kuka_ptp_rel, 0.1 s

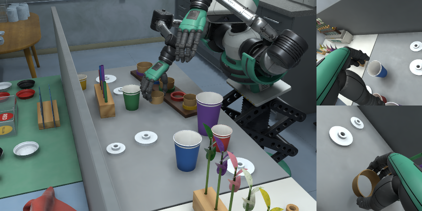R joints 122 14 -93 100 -112 74 -109, 536 110 868, 1 0 -100, 94 34 1, 58, tips 15 9 125, 21 82 126, 4 83 125, -12 77 122, -28 79 109. L joints 160 57 -97 102 85 -116 78, 498 304 1113, 0 1 -100, -71 -71 -1, 95, tips 15 9 124, 21 -102 125, 3 -101 125, -12 -103 122, -28 -101 104. Torso joints 104. Base. Camera 922 1284 1495, -28 -83 -48, -95 32 0

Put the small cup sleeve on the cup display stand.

R: PTP_REL {A1 1.25, A2 1.46, A3 0.21, A4 4.53, A5 0.62, A6 3.02, A7 5.13}
R: GRIP(54.6)
L: PTP_REL {A1 0.15, A2 -0.03, A3 -0.03, A4 -0.06, A5 0.05, A6 -0.04, A7 -0.04}
L: GRIP(95.2)
